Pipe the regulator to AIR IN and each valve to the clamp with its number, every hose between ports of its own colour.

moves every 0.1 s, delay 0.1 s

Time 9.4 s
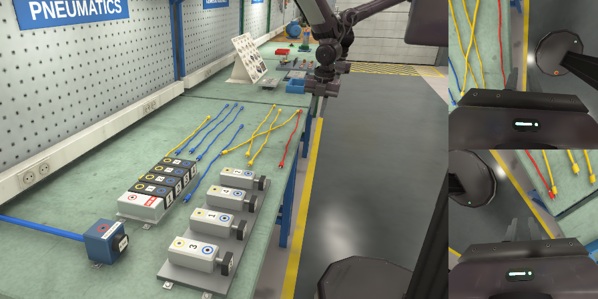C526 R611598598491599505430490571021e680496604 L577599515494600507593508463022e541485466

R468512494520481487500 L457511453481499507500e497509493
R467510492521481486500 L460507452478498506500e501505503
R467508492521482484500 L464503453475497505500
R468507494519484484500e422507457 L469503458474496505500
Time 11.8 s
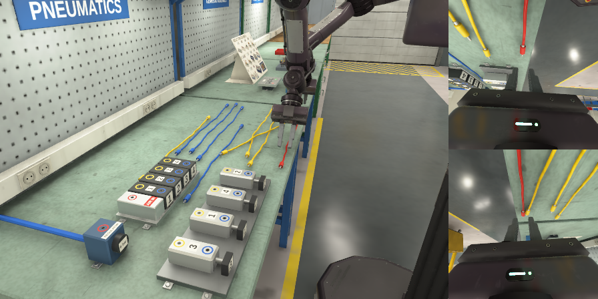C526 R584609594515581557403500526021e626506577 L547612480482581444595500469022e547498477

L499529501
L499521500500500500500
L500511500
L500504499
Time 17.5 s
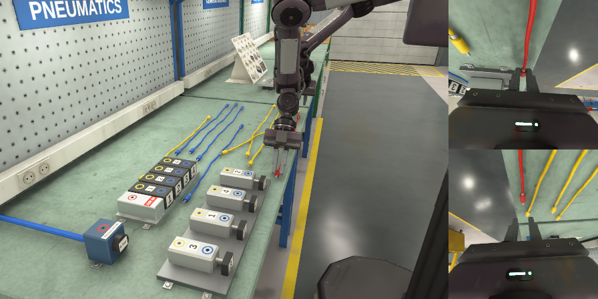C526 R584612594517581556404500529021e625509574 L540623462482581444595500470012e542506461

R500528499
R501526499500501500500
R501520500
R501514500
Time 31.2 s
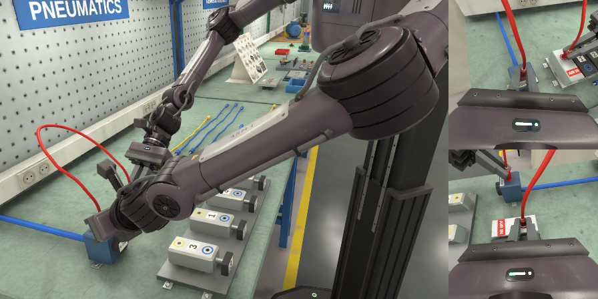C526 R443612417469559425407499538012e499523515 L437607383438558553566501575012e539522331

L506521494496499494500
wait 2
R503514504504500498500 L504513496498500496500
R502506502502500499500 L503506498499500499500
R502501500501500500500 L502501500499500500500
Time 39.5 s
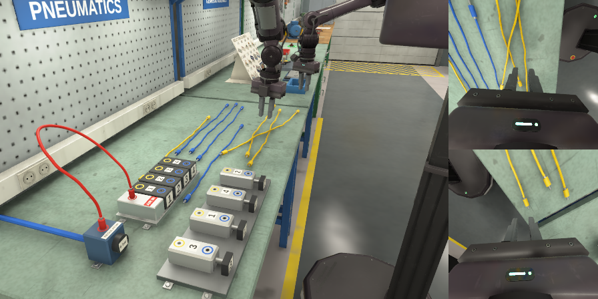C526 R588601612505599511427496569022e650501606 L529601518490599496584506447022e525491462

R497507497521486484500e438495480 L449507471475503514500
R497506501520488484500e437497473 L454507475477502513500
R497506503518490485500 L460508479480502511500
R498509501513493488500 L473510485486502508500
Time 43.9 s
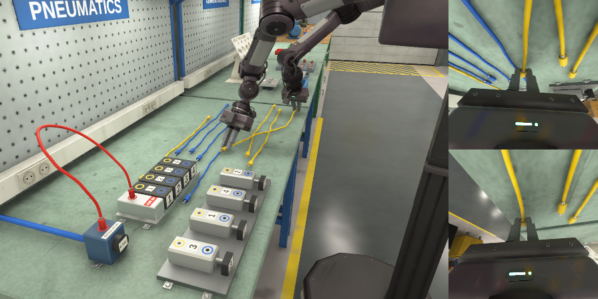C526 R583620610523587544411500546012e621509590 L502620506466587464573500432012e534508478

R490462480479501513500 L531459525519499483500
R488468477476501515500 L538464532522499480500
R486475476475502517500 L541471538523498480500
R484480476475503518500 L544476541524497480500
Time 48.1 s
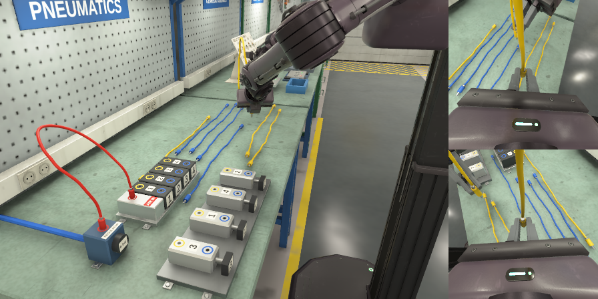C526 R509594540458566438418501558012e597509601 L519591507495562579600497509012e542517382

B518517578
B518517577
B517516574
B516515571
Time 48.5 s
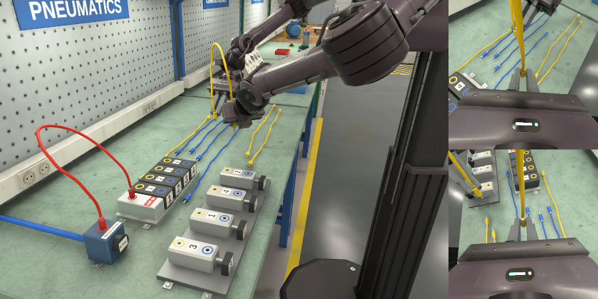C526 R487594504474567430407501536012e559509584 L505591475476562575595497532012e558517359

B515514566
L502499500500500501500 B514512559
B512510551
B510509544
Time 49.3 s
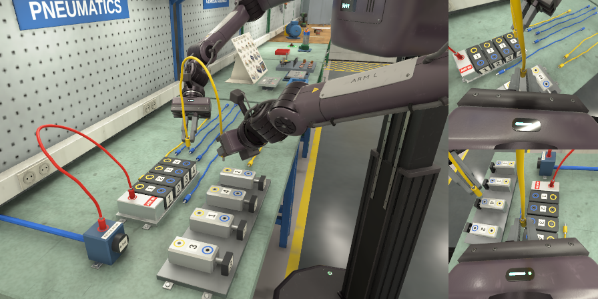C526 R474594454495567426400501508012e522509555 L500591431455561565581498559012e581517337

hold
hold
hold
hold
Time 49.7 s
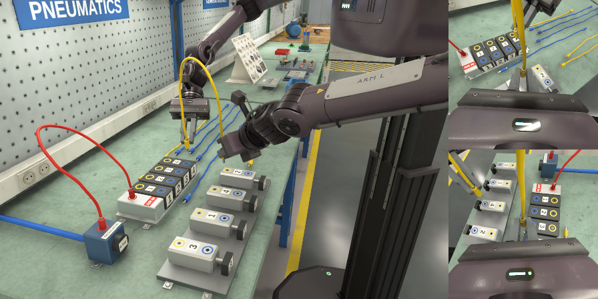C526 R474594453495566425400501507012e522509555 L500590431454561564581498559012e582517337

hold
hold
hold
hold
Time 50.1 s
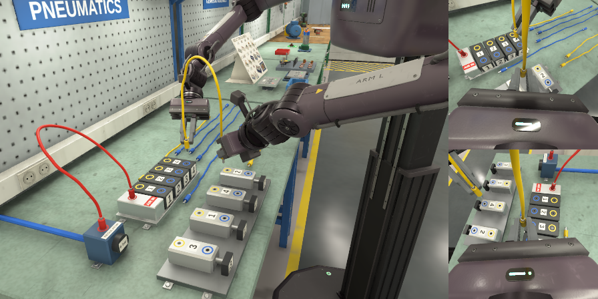C526 R474594453496567425400501507012e522509555 L500591431454561564581498559012e582517337

hold
hold
hold
R494499499501505500500 L501499489500495500500
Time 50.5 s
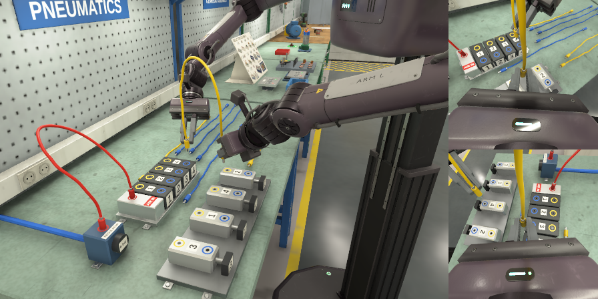C526 R474594453495566425400501507012e522509555 L500590431454561564581498559012e582517337

R485499497501510499500 L502499476500490500500
R471500488500518500500 L501502456499482501500
R459503480498525502500 L500506441498475502500
R459508477495522504500 L497513436499475503500
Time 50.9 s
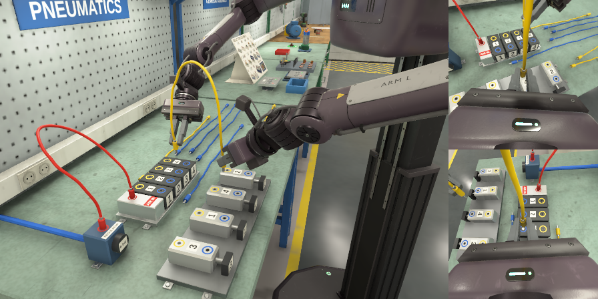C526 R461595448477566429405501532012e520513551 L500592413439562549562500578012e593515333

R465513479493515505500 L496520442501479504500
R478516487494508504500 L497523462502487503500
R491515495497503502500 L499521484501494501500
R498509500 L500511497
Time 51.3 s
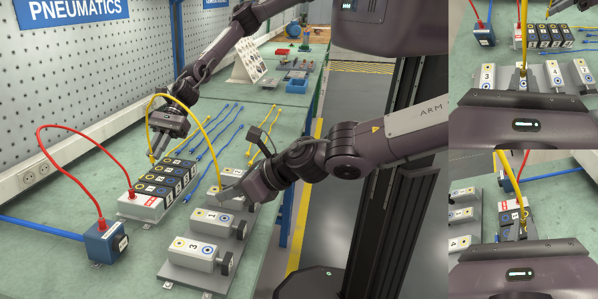C526 R451601442463559428411500545012e519521542 L498601395427559536544500590012e599517332

hold
L502499501
hold
hold
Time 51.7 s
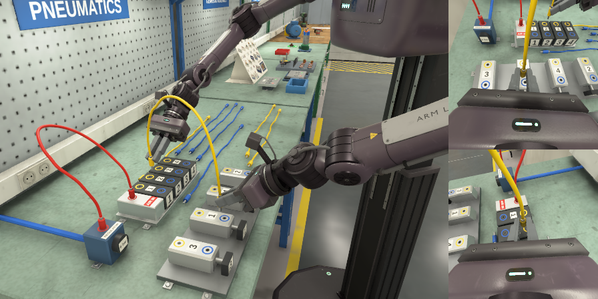C526 R451602442463559428411500545012e519522542 L499602395427559536544500590012e599518333

hold
hold
hold
hold
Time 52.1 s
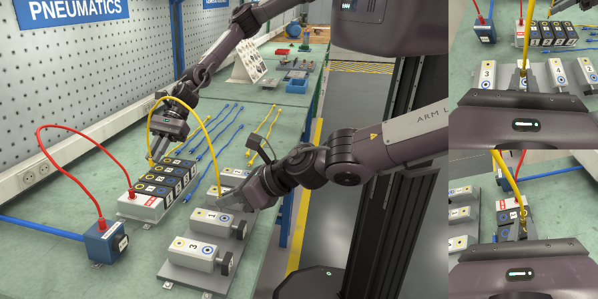C526 R451602442463559428411500545012e519522542 L498602395427559536544500590012e599518333

hold
R499500497 L497500502
R496500492 L492501505
R493501485 L485502508
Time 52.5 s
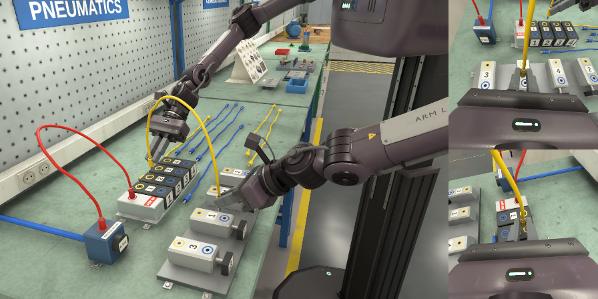C526 R450602440463559428411500545012e518522540 L497602396427559536544500590012e598519333

R490503480 L481503511
R489506479 L480505512
R491507481 L481507511
R495508487 L488508508
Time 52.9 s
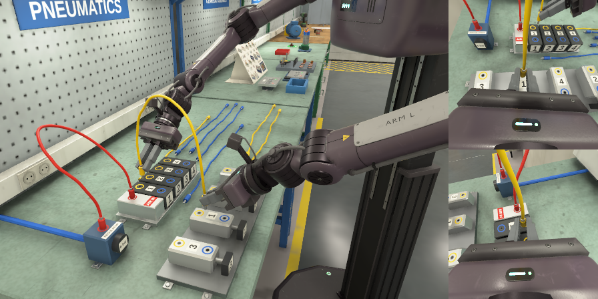C526 R445605431464559428411500545012e515525530 L488605401428559536544500590012e590523337

R498508494 L495508504
R501507499 L500507502
R502507501 L502507501
R502508502 L502508500e494501503
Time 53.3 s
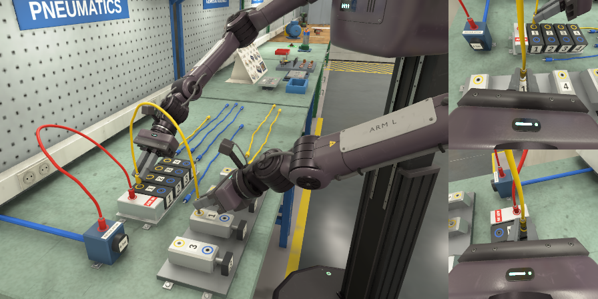C526 R444608429463559428411500545012e515527526 L486608402427559536544500590012e588525339

R502509503502501499500 L502509499499500499500e493500503
R501508502 Le496502503
L502505499499500498500
hold
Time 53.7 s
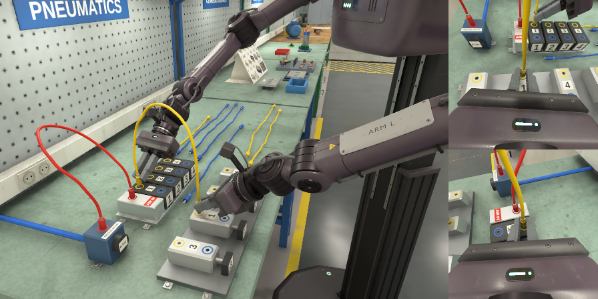C526 R444609429463559428411500546012e515527525 L486610402427559535544500590012e587525340

hold
hold
R502506502
hold
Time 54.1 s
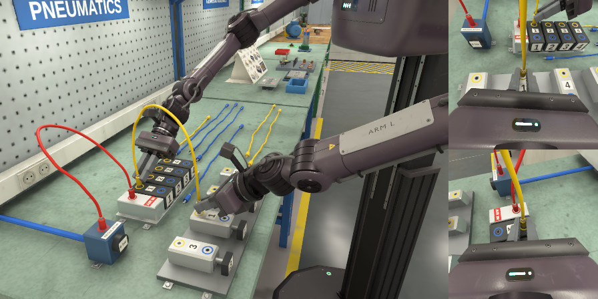C526 R444609429463559428411500546012e515527525 L486610402427559536544500590012e587525340

hold
R502508503 L502507499
R502511503502500499500 L502510499499500498500
R502515504503500498500 L503513498498500497500
R503519505504501497500 L504517497497500496500
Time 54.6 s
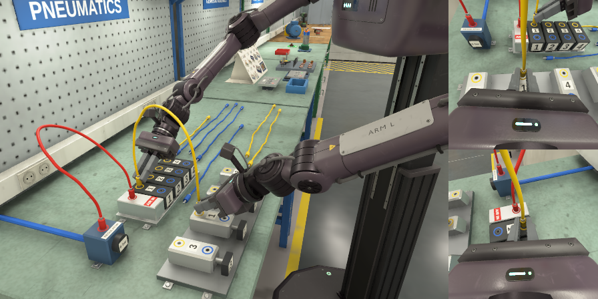C526 R444610429463558428411499546012e515528524 L486610402427558535544500590012e587526341

R503523506505501497500 L505521496497500495500
R503527507506501497500 L505524496497499494500
R503528508507500496500 L506522495
R503528508 L506523495497500494500
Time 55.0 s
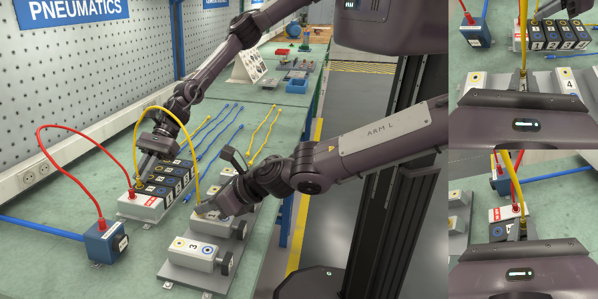C526 R444610429462558428411499546012e515528523 L486611402427559535543501590012e586527342

R503527507
R503525507506501496500
hold
hold
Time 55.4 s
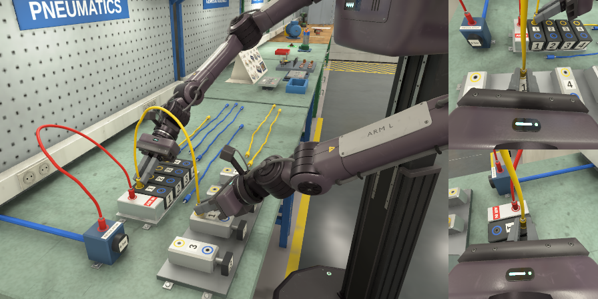C526 R444611430462559428411499546012e515529522 L486611402427558535544501590012e586527341

R503515505504501498500 L505514497498500496500
R502507502502501499500 L503507498499500498500
R502502501501500499500 L502502499499500499500
R501498500500499500500 L501498500500500501500
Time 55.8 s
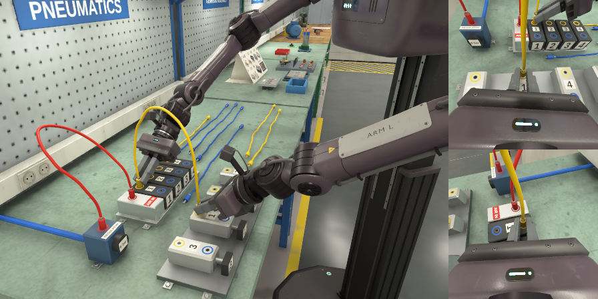C526 R444611430462559429411499546012e516529525 L486611402427559535544501590012e587526341

R501497499 L501497500
R501497499499500501500
hold
hold
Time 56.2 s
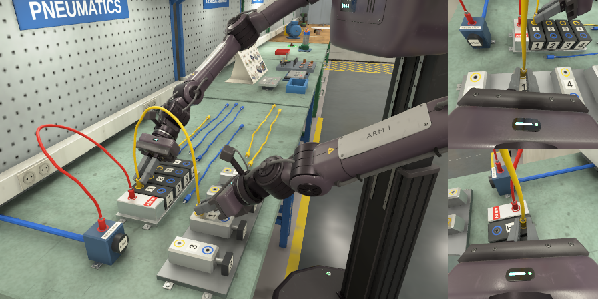C526 R444611430462559428411499546012e516528525 L486611402427558535544501590012e587526340

L502499500500500500500
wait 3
R501497499499500500510 L502499500500500501510
hold
L502499500500500500500
hold
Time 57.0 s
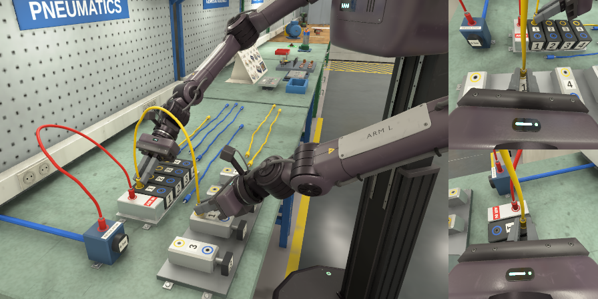C526 R444611429462558428411500546022e516528525 L486611402427558535544501590012e588526340

hold
L502500500
R502500502
R504497507501500500500 L506496498
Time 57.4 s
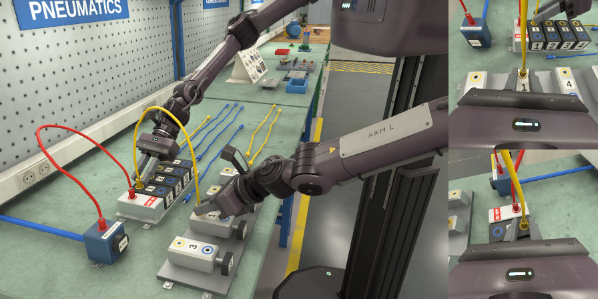C526 R444611429462558428411500546022e516528525 L486611402427558535544501590022e588526340

R508492514502500500500 L514490495500501500500
R515483526506498499500 L528481494497502499500
R523476539511495497500 L542473495494504496500
R526476546518492495500 L548470503491507493500
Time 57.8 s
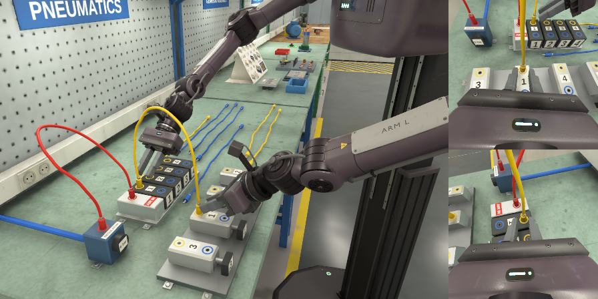C526 R449606438465563431410498544022e516521539 L495605399429561535546503589022e596518334

R528481548525489494500 L548472512488510491500
R527486548528487493500 L544477520486511489500
R526489548529486492500 L538481525486512487500
R527492549530486492500 L533483530486514485500
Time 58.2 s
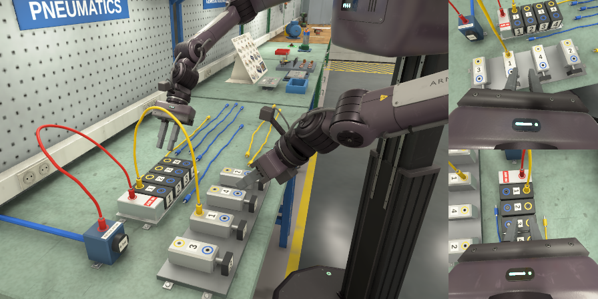C526 R461598459481587455404492527022e514506546 L515594406444576532559511580022e600510329

R528493552530487492500 L528485535486515484500
R529495552528488492500 L519489539486515483500e427503527
R529498551526488493500 L510493541487514483500
R523501541521491495500 L503495535489510486500
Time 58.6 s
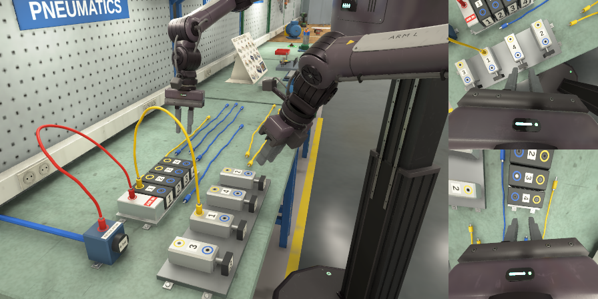C526 R472596481496600493400496505022e511499544 L525588421470592525578508562022e573511339

R516501528514494497500e494495491 L499497527492507489500
R510500514508497498500e495494493 L499499514496504494500
L501500504
hold
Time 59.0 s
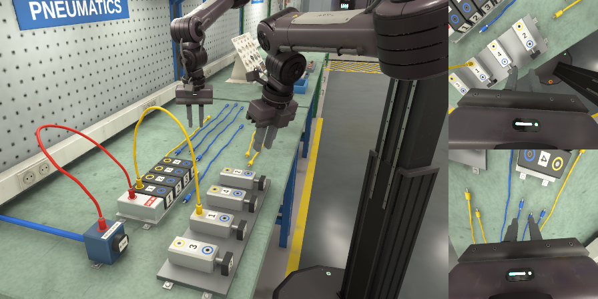C526 R477597492499599510400500497022e510497543 L524587431485597517584503555022e560511349

hold
hold
hold
R501500501
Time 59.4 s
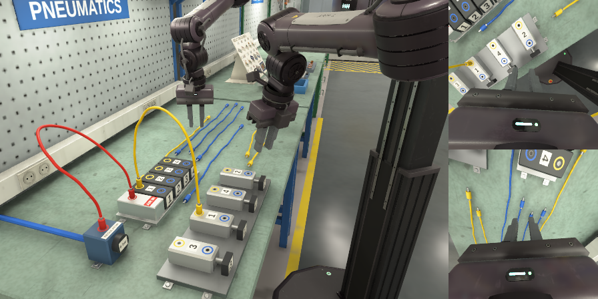C526 R478596491500599511400500497022e510497543 L524587430485597518584503555022e560511349

R501500501 L500500501
L500500501
R502500500
hold
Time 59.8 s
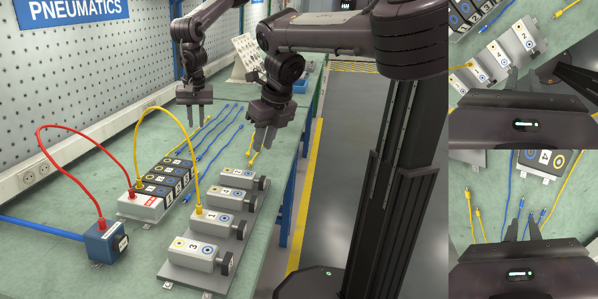C526 R477597492500599511400500497022e510497543 L524588431485597518584503555022e559511350

hold
B500500499
B500500493
B500500481
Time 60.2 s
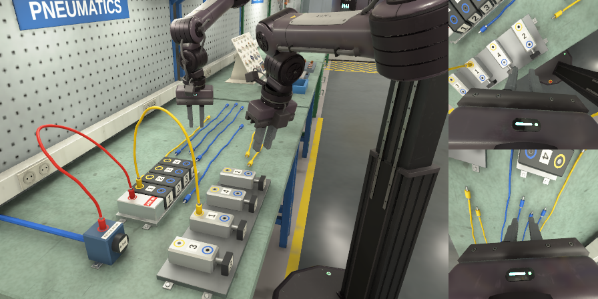C526 R478597493500599511400500498022e511497544 L524588431485597518584503554022e559511350

B500501468
B500501456
B500501446
B501501437
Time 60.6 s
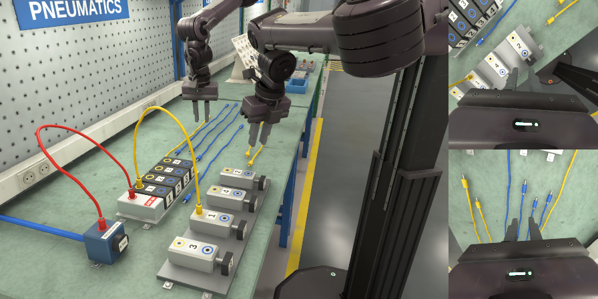C526 R483597509501599511401500511022e523497555 L521588442487597520590503543022e545511357

B501501431
B500501428
R501499499 B500501427
B500501428
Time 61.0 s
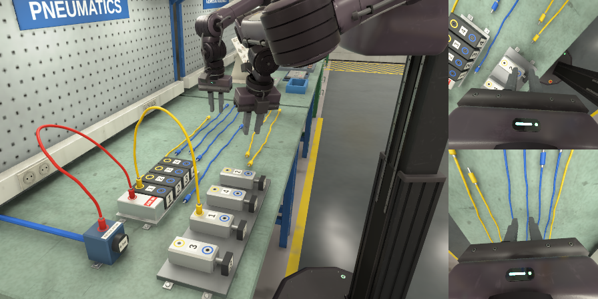C526 R497597535504599510405500532022e546497571 L519588462492597522597503522022e524511373

B501501432
B501501438
B500501446
B500501456
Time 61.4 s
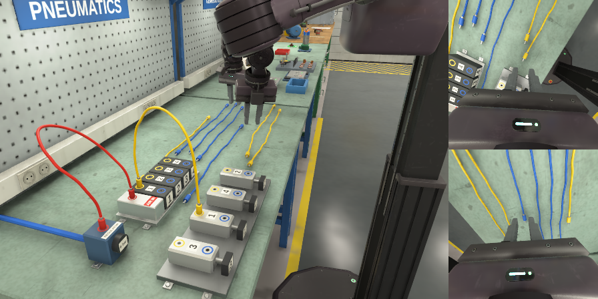C526 R514597555505599509413500550022e568497581 L521588479496597523600503503022e509511391

B500501469
B500500482
hold
hold
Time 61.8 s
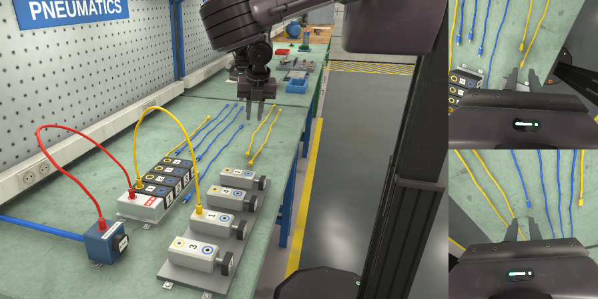C526 R520597561506599509417500555022e576497583 L523588484498597523600503496022e505511397

R498499500503498498500e487496494 B500500500
R497500502508496495500e474492487
R495506503514494491500e455491473
R495514505520492488500e443494458
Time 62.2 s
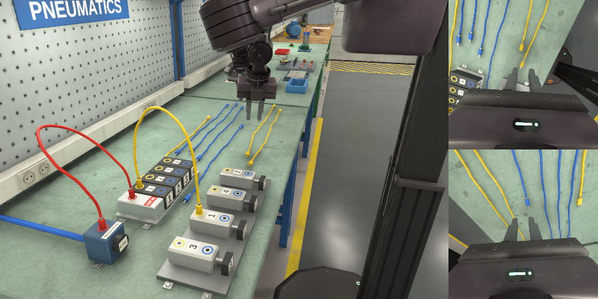C526 R519598562513597521414501551022e566495577 L523588484498597523600503496022e505511397

R496516507523490489500e447505452
R499517506523489490500e458513451
R501517504517491493500e470515458
R501515502509495496500e482514471
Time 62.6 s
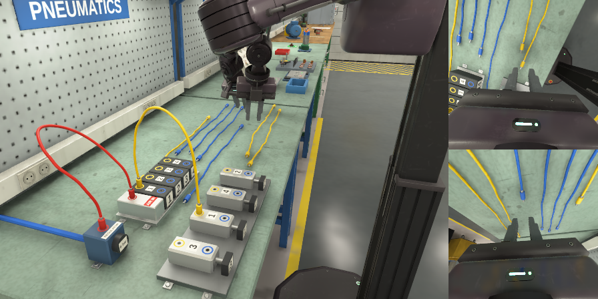C526 R517606564521583552407500537022e548498558 L523588484498597524600503496022e505511397

R502509502504498498500
hold
hold
hold
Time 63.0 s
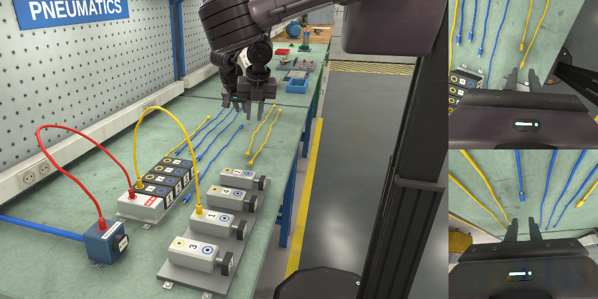C526 R517609565521581555407500536022e546500554 L523588484498597524600503496022e505511397

hold
hold
hold
R501499499
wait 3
R501514499
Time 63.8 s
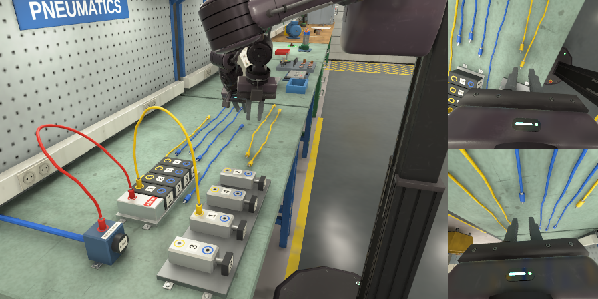C526 R517609565521581555407500536022e546500554 L523588484498597524600503496022e505511397

R501529499
R501534499
R500531499
R501523499
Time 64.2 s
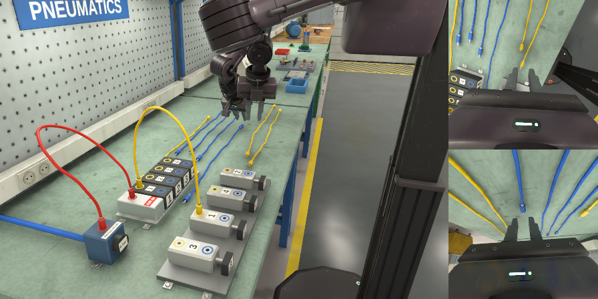C526 R517621565522581555407500536022e545511548 L523588484498597523600503496022e505511397

R501514499
R501506500
hold
R502500500499500501478
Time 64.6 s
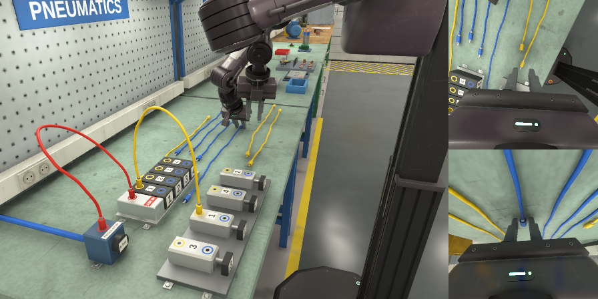C526 R517626565521581555407500536022e545514546 L523588484498597524600503496022e505511397

hold
R502500500500500500500
hold
hold
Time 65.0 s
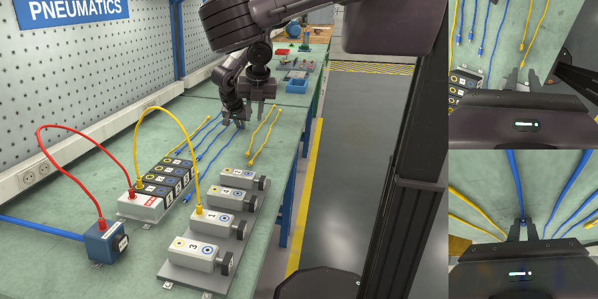C526 R517626564521581555407500536012e546513546 L523588484498597524600503496022e505511397

hold
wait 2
R501496500
R501492500
R501490500
